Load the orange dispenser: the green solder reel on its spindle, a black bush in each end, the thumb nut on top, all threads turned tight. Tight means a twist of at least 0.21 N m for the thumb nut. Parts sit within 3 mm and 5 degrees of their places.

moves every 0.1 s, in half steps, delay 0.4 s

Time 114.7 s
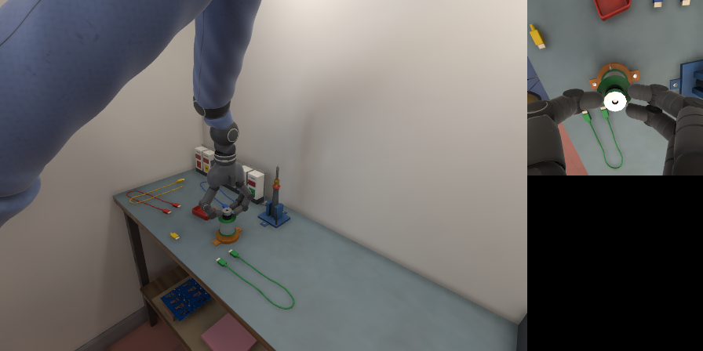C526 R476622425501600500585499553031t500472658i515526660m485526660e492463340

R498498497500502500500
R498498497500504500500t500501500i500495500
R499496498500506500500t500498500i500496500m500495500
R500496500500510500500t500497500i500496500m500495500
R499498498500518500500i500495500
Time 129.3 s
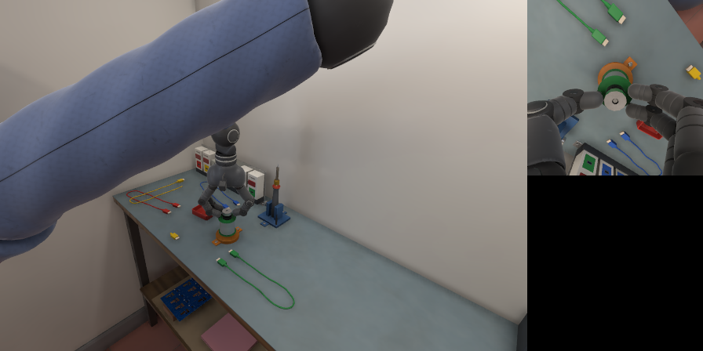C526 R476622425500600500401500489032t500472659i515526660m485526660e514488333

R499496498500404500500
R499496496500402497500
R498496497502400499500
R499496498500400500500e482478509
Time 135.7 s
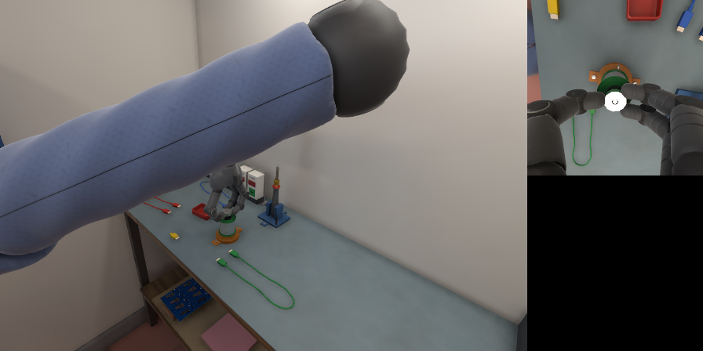C526 R476623425500600501559499580019t500476658i515517660m485518660e522503331

R499498496500460500500t500498500i500502500m500502500
R499498498500442500500t500497500i500503500m500503500e492486503
R499496498500424500500t500496500i500504500m500504500
R498496497500412500500t500495500i500507500m500506500
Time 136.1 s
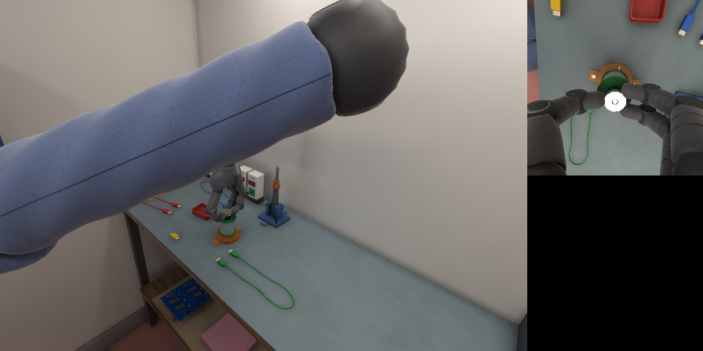C526 R476623425500600501550499586020t500475659i515518660m485518660e522503331

R498496497500408500500t500497500
R499496498500406500500t500501500i500504500
R500496500502404499500i500501500
R499498498500404497500
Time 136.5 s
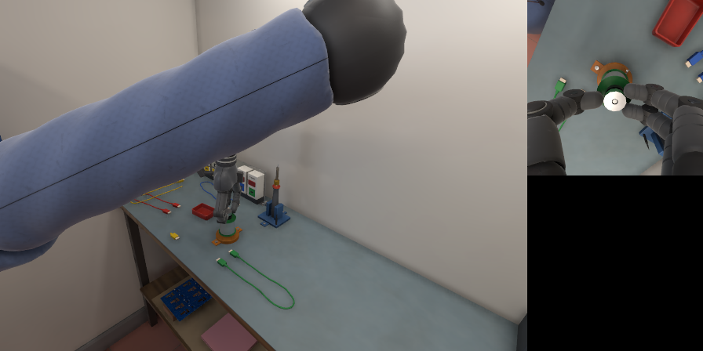C526 R476623425500600500500500600029t500471659i515522660m485523660e520499331

R498498497499404498500
R499496498500404500500
R499496498500406500500
R499496498500406500500
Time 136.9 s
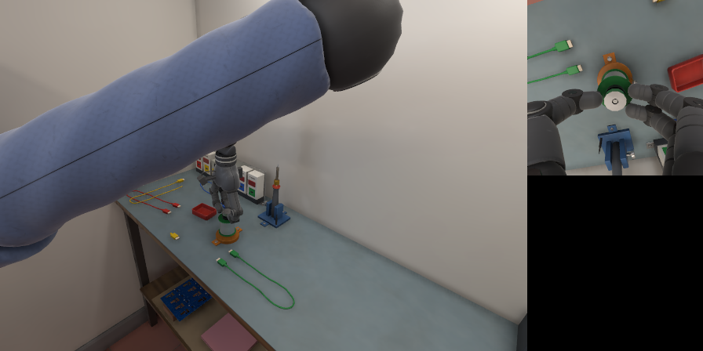C526 R476623425500600500435500576032t500472658i515526660m485526660e518495332

R499496498500404500500
R499496498500404500500
R498496497500404500500e485478507
R499496496500406497500
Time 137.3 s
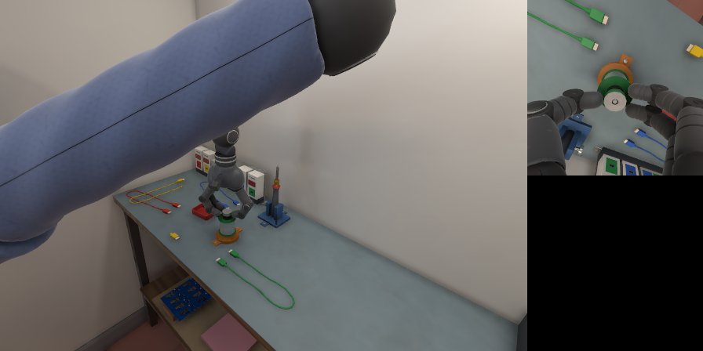C526 R476623425500600500401500515032t500472659i515526660m485526660e516491333

R499496498502406499500
R499496498500404500500
R499496498500402500500
R500498497500402500500
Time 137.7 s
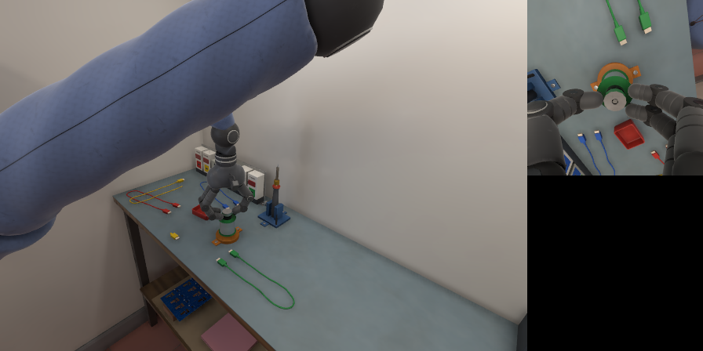C526 R476623425500600500415500447032t500472659i515526660m485526660e512486333

R499498498500402500500
R499496498499400498500
R498496497502400499500
R498496497500400500500e481476508
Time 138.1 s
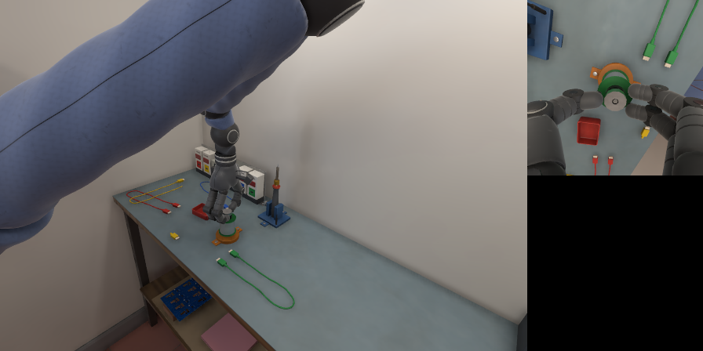C526 R476623425500600500472500404032t500472659i515526660m485526660e509481334

R499496496500400500500
R499496498500400500500
R499498498500400500500
R500498497500400500500
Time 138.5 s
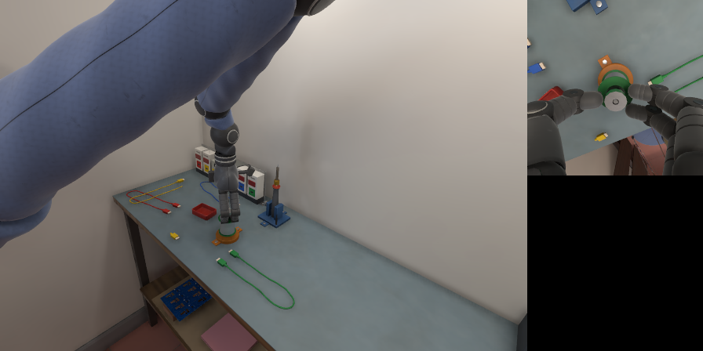C526 R476623425500600500544500410032t500472659i515526660m485526660e505476336

R500496497502400499500
R499496498502400499500
R499496498499402498500
R499496498499410498500
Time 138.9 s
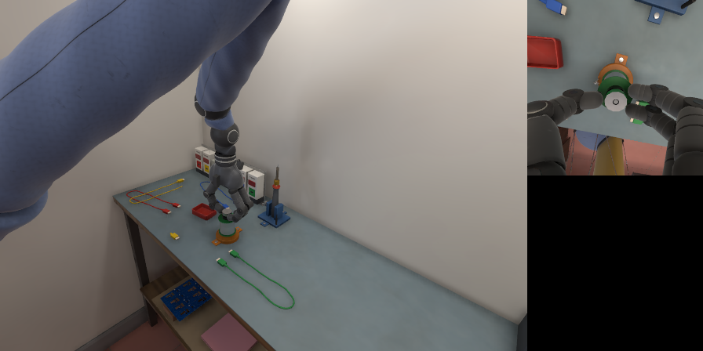C526 R476623425500600500593500464032t500472659i515526660m485526660e500471338

R499496498500422500500
R499496496500454500500e489490509
R499496496500484500500
hold
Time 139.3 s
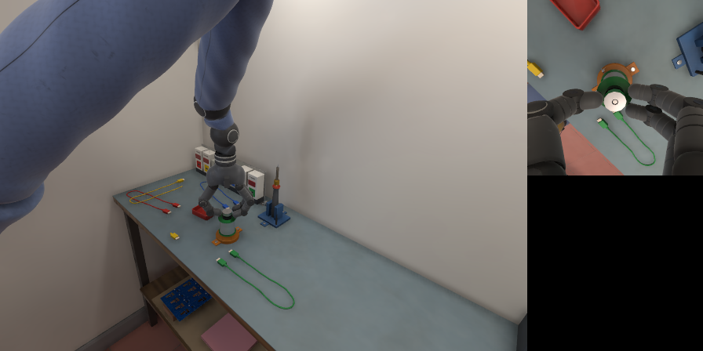C526 R476623425501600500594499534032t500472659i515526660m485526660e496466340

hold
Rt500504500i500496500m500496500
Rt500505500i500495500m500495500
R499496498500502500500t500505500i500495500m500495500
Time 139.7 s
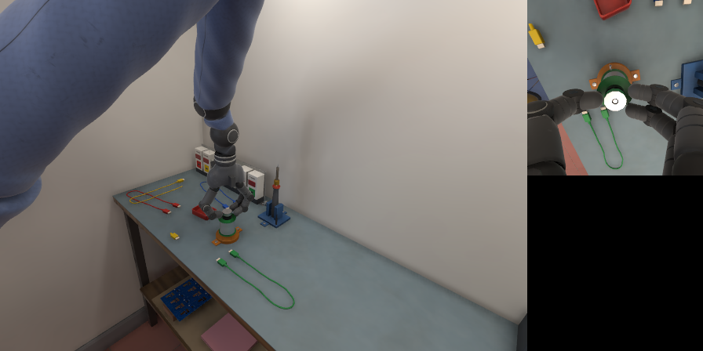C526 R476623425500600500585500553032t500472659i515526660m485526660e494464341

R500496497500506500500t500499500i500495500m500495500
R500498497500512500500i500495500m500495500
R499498498500520500500i500495500m500495500
R499498498501536502500t500501500i500499500m500499500
R498498497501554502500t500507497i500497498m500496498
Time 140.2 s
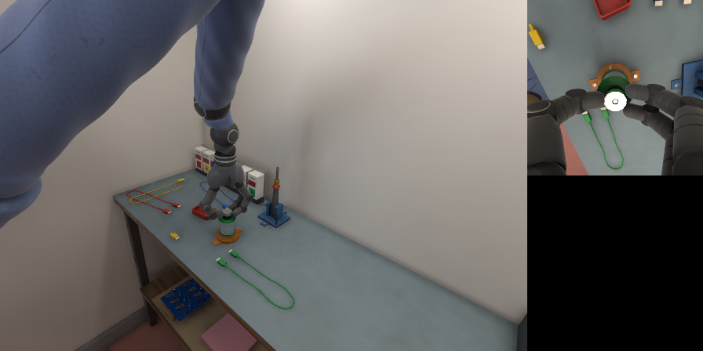C526 R476623425500600500586500552023t500476659i515521660m485521660e494464340

R498496497502574499500t500514494i500493496m500491495
R498496497502588499500t500517491i500488494m500487493
R499496498500596500500i500488494
R499496498501598502500t500516492i500486494m500486494
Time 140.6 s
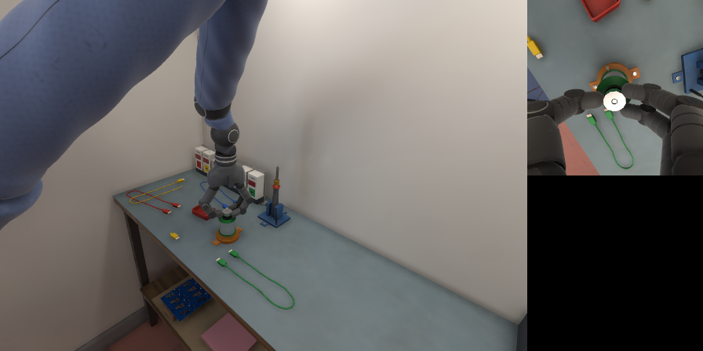C526 R476623425500600500595500533022t500474659i515518660m485518660e496466339

R499496498501598502500m500487494e520526497
R499496498500596500500
R499496498500596500500
R497496500501598502500
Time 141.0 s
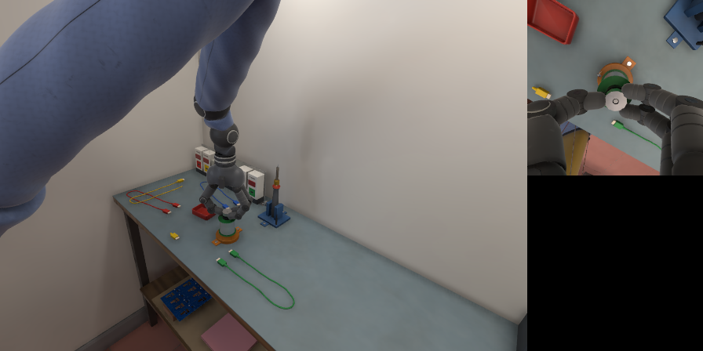C526 R476623425500600500595500468017t500477658i515517659m485517659e501472337

R499496498501598502500
R499496498500596500500
R499496498500596500500
R499496498500598500500
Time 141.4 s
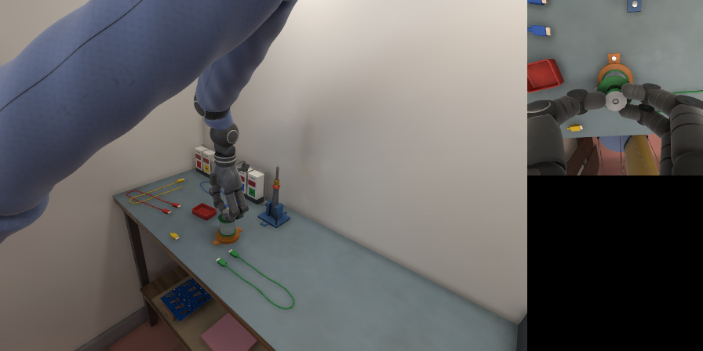C526 R476623425500600500550500414017t500477658i515517660m485516660e505476336

R499496498500598500500e517524499
R499496498500596500500
R499496498503596500500
R499498498503598500500
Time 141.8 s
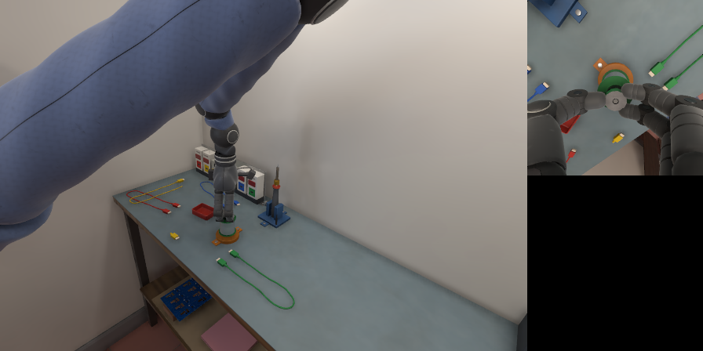C526 R476623425500600500481500402017t500477658i515517660m485516660e509482334

R499498498500598500500
R499498498500596500500
R499498498500586500500
R499496498500570500500e508514501
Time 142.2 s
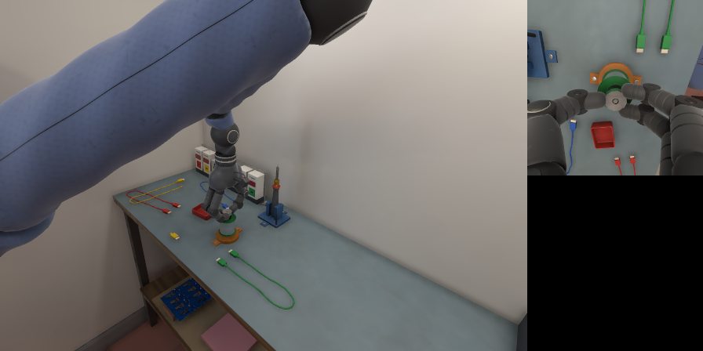C526 R476623425500600501421501439017t500477658i515517660m485516660e513487333

R499496498500560500500
R499496498500558500500
R499498498503556500500
R499498498502556499500
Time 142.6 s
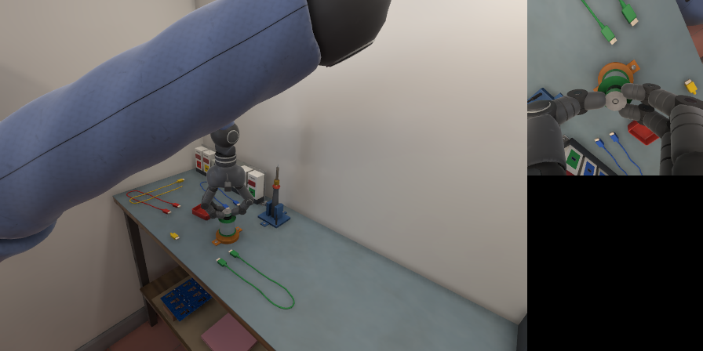C526 R476623425500600500400500501017t500477658i515517660m485516660e515491333

R499496498500556500500
R499496498500556500500
R499498498500556500500
R499498498500558500500
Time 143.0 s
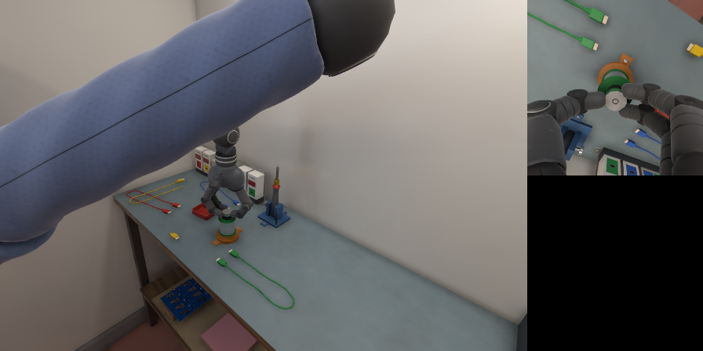C526 R476623425500600501409500542017t500477658i515517660m485516660e517493332

R499496498500558500500
R500496500500556500500
R500498500502556499500
R499498498502558499500
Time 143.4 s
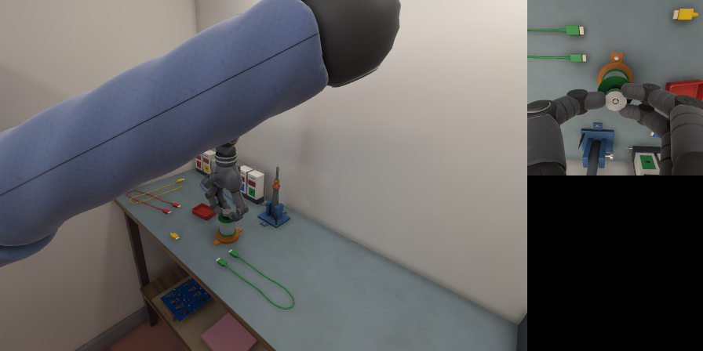C526 R476623425500600500434500575017t500477659i515517660m485516660e518496332

R500496500500548500500
R502496499500532500500
R503498498500524500500
R503498498500522500500
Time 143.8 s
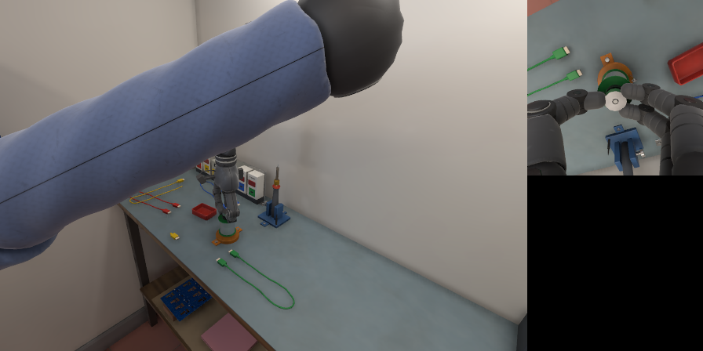C526 R476623425500600501470500595017t500477659i515516659m485517660e520499332

R503496498500520500500
R503496498500520500500
R499498498500496500500
hold
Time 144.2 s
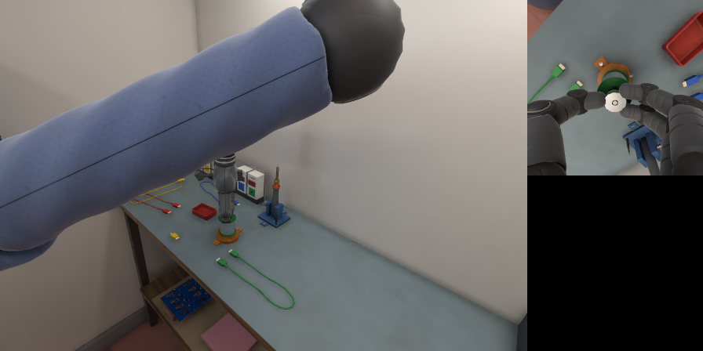C526 R476623425501600501493499600017t500477659i515514659m485517660e520500332

hold
R500496497
hold
Rt500510495i500494497m500491496
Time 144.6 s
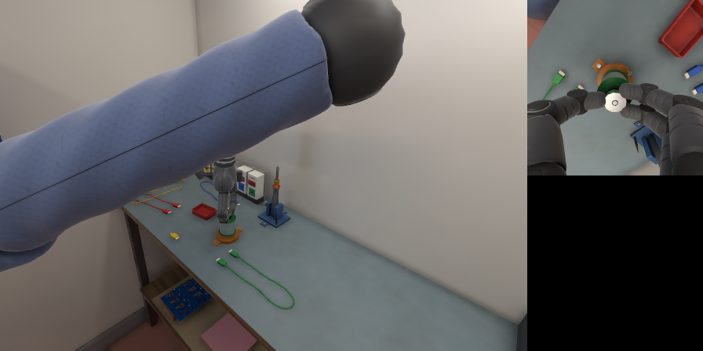C526 R476623425501600501497499600016t500477659i515514659m485517660e520500332

Rt500502499i500499499m500498499
Rt500499500i500501500m500501500
Rt500498500i500502500m500502500
Rt500497500i500503500m500503500
Rt500494500i500509500m500507500
Rt500491501i500514500m500511500
Rt500495500i500513500m500508500
Rt500500499i500506500m500504500
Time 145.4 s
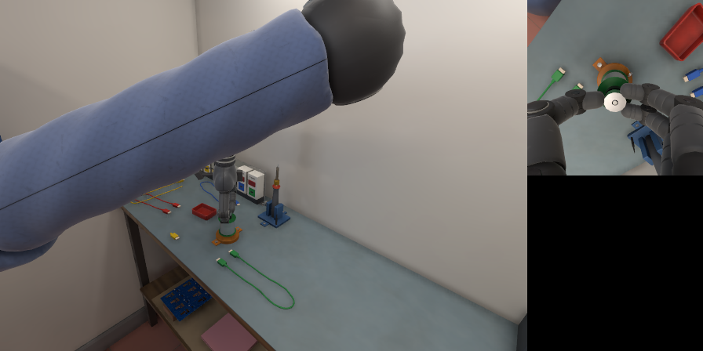C526 R476623425501600501497499600022t500474659i515517660m485520660e520500332

Ri500501500
Rt500502500
Ri500499500
hold
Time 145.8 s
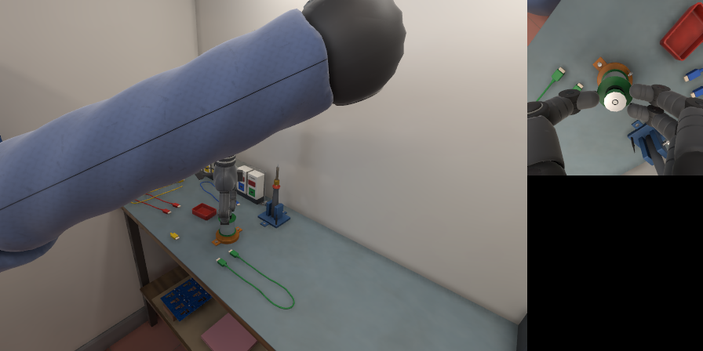C526 R476623425501600501497499600039t500468658i515530660m485529660e520500332

hold
R499492498
R499482498
R499466496502498499500
R499448496503494498500
R500432490508488494500
R504426482516478488500
